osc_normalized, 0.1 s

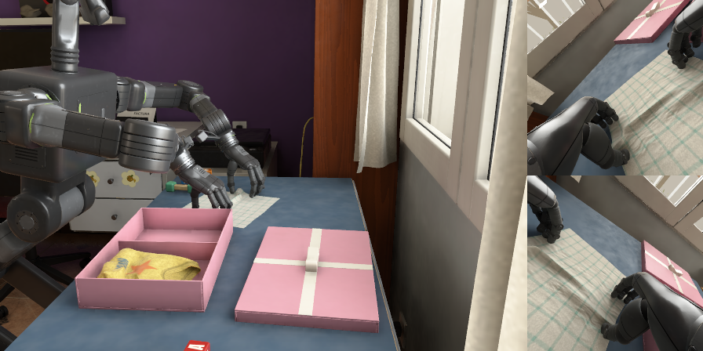R 407 14 29, 1 5 -100, 99 -10 1, 50, tips 15 12 124, 21 74 125, 4 80 124, -12 78 122, -28 76 109. L 453 211 29, -1 -5 -100, -94 34 -1, 54, tips 15 -9 124, 21 -78 126, 4 -79 125, -13 -78 122, -27 -89 109. Base. Camera 735 -1127 469, -16 95 -28, 99 16 -1

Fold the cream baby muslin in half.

[0.000, 0.000, 0.000, 0.000, 0.000, 0.000, 0.12, 0.000, 0.006, 0.000, 0.000, -0.011, 0.000, 0.000, -0.007, -0.003, 0.000, -0.013, 0.000, 0.000, -0.009, 0.000, 0.000, 0.000, 0.000, 0.000, 0.000, 0.000, 0.05, 0.000, 0.000, 0.000, 0.000, 0.010, 0.000, 0.000, 0.010, 0.002, 0.000, 0.013, 0.000, 0.000, 0.000, 0.000, 0.000, 0.000, 0.000]
